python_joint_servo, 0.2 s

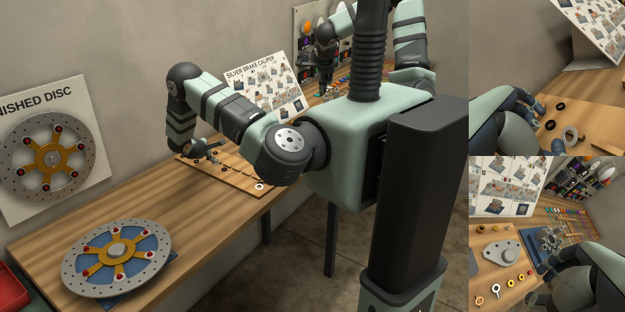R joints 159 25 29 122 67 -11 32, 454 -299 1071, 0 0 -100, 62 -79 0, 23, tips 13 21 104, 20 58 105, 5 57 105, -9 34 55. L joints 119 13 0 98 -39 18 -21, 580 108 902, 11 -51 -86, -94 24 -26, 23, tips 14 -15 90, 14 -65 91, 5 -37 62, -8 -34 56. Torso joints 724. Base. Camera -409 618 1511, 75 -45 -49, -55 -83 -8
right.servo_j([2.772, 0.433, 0.512, 2.128, 1.178, -0.185, 0.554])
right.gripper.move(0.023)
right.move_thumb(0.013, 0.021, 0.104)
right.move_index(0.020, 0.058, 0.105)
right.move_middle(0.005, 0.057, 0.105)
right.move_ring(-0.009, 0.034, 0.055)
left.servo_j([2.069, 0.221, 0.000, 1.712, -0.687, 0.312, -0.363])
left.gripper.move(0.023)
left.move_thumb(0.014, -0.015, 0.090)
left.move_index(0.014, -0.065, 0.091)
left.move_middle(0.005, -0.037, 0.062)
left.move_ring(-0.008, -0.034, 0.056)
torso.move(0.724)
base.move(0.000, 0.000, 0.000)

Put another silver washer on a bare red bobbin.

right.servo_j([2.774, 0.434, 0.512, 2.131, 1.178, -0.185, 0.555])
right.move_thumb(0.012, 0.021, 0.105)
right.move_middle(0.005, 0.058, 0.105)
left.servo_j([2.015, 0.217, 0.015, 1.664, -0.701, 0.316, -0.374])
left.gripper.move(0.024)
left.move_index(0.013, -0.065, 0.091)
left.move_ring(-0.008, -0.034, 0.055)
